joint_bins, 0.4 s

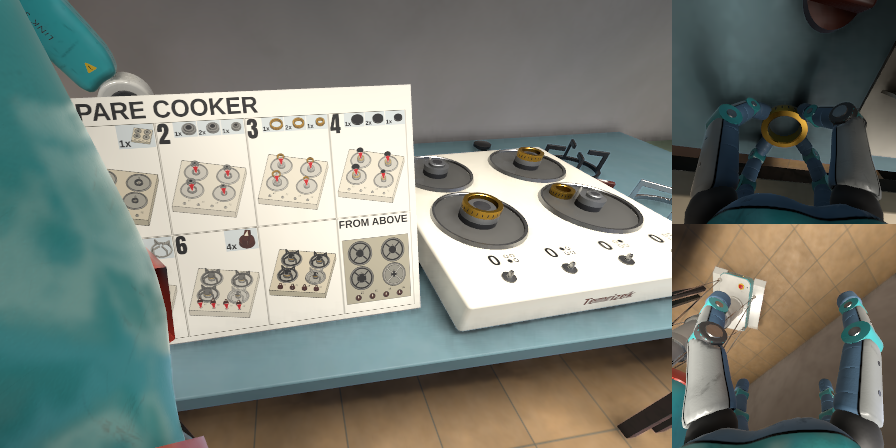R joints 90 103 -77 134 -70 85 -11, 303 -368 347, 1 1 -100, -49 -87 -1, 126, tips 0 -73 123, 72 0 123, 0 72 123, -72 0 123. L joints 10 101 -74 104 -93 25 -55, 168 601 12, 0 0 -100, 43 -90 0, 39, tips 0 27 122, 26 0 121, 0 -26 121, -26 0 122. Torso joints 536. Base. Head 52 38. Camera 129 68 343, 49 62 -61, 78 -62 0

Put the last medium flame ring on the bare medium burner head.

128 128 128 128 128 128 128 255 128 128 128 128 128 128 128 128 128 128 128 128 142 151 143 145 151 154 120 50 128 128 128 128 128 128 128 128 128 128 128 128 128 128 128 128 128 128
